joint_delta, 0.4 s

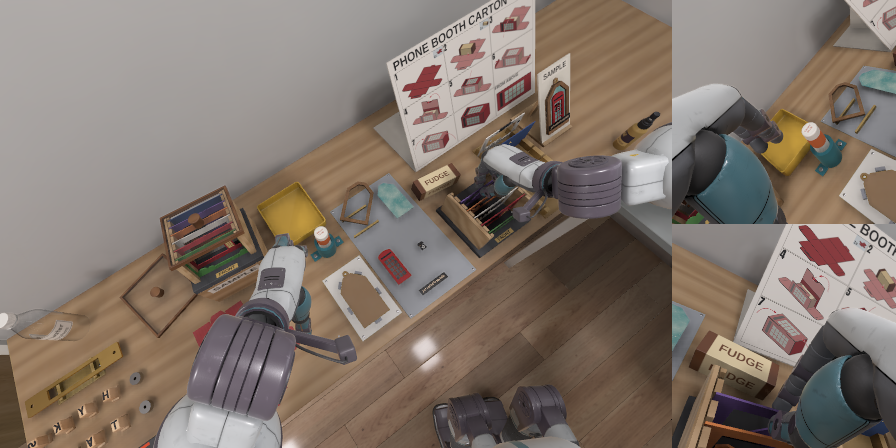R joints 142 34 -104 125 53 -71 89, 676 42 102, 11 5 -99, 97 22 11, 0, tips 21 47 153, 25 66 155, 9 56 78. L joints 20 71 59 135 85 -100 29, 469 475 240, 0 0 -100, -100 0 0, 119, tips 21 14 152, 30 -130 154, 6 -130 154. Torso joints 280. Base. Camera 346 375 790, 39 4 -92, -13 -99 -10

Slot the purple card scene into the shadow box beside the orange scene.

R499498500497499501499500t500496500i500504500m500500500 B500500500
